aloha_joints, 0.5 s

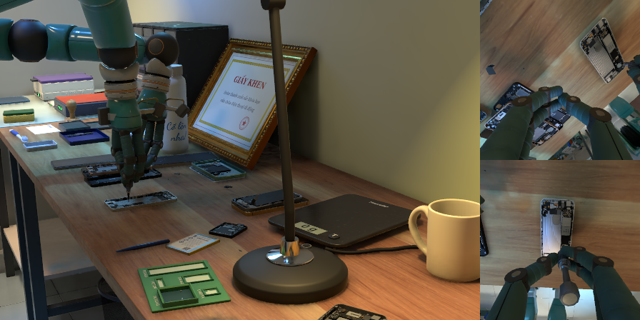R joints 135 47 -117 98 111 -57 151, 511 -81 62, 1 0 -100, 11 -99 0, 4, tips 0 -10 145, 12 9 146, -12 13 145. L joints 108 31 -73 51 -78 94 -95, 580 46 54, -29 -12 -95, -70 -65 29, 0, tips 0 6 145, 12 -4 146, -12 -3 146. Torso joints 381. Base. Camera 172 -1256 391, 43 87 -25, 90 -45 -2
[1.882, 0.546, -1.276, 0.889, -1.357, 1.638, -1.660, 0.00, 0.000, 0.006, 0.145, 0.012, -0.004, 0.146, -0.012, -0.003, 0.146, 2.364, 0.818, -2.047, 1.715, 1.941, -0.989, 2.631, 0.03, 0.000, -0.010, 0.145, 0.012, 0.009, 0.146, -0.012, 0.013, 0.145, 0.381, 0.000, 0.000, 0.000]

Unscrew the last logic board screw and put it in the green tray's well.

[1.882, 0.546, -1.276, 0.889, -1.357, 1.638, -1.660, 0.00, 0.000, 0.004, 0.144, 0.012, -0.002, 0.145, -0.012, -0.002, 0.146, 2.358, 0.817, -2.049, 1.715, 1.935, -0.983, 2.634, 0.00, 0.000, 0.005, 0.138, 0.012, 0.005, 0.144, -0.012, -0.005, 0.137, 0.381, 0.000, 0.000, 0.000]
